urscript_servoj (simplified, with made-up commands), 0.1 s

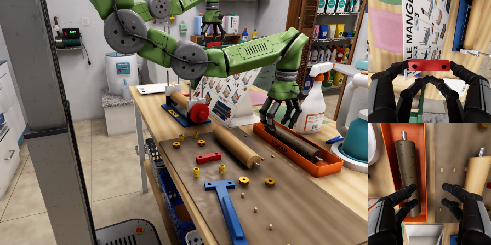R joints 11 13 39 50 45 -127 -143, 573 -295 104, 0 0 -100, -100 5 0, 51, tips 18 -33 147, 18 33 146, -18 34 146, -18 -33 147. L joints 10 32 60 21 119 149 111, 627 289 303, 0 0 -100, -100 -3 0, 74, tips 18 44 146, 18 -46 147, -18 -5 147, -18 5 147. Torso joints 841. Base. Camera 4 -866 443, 35 85 -40, 92 -38 -1
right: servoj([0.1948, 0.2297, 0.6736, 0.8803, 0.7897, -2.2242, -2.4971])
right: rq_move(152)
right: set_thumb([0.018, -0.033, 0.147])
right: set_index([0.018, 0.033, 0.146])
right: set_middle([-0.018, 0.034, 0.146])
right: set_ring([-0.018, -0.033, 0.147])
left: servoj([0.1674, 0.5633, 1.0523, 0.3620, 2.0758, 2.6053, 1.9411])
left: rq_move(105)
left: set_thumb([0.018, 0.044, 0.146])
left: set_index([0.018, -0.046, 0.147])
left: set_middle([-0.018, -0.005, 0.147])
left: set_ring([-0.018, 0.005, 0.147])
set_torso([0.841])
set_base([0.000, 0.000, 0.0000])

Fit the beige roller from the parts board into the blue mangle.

right: servoj([0.1941, 0.2230, 0.6786, 0.8853, 0.7934, -2.2302, -2.5014])
right: set_middle([-0.018, 0.033, 0.146])
left: servoj([0.1679, 0.5570, 1.0617, 0.3616, 2.0734, 2.6087, 1.9381])
left: rq_move(135)
left: set_thumb([0.018, 0.024, 0.143])
left: set_index([0.018, -0.016, 0.142])
left: set_middle([-0.018, 0.024, 0.131])
left: set_ring([-0.018, -0.023, 0.131])
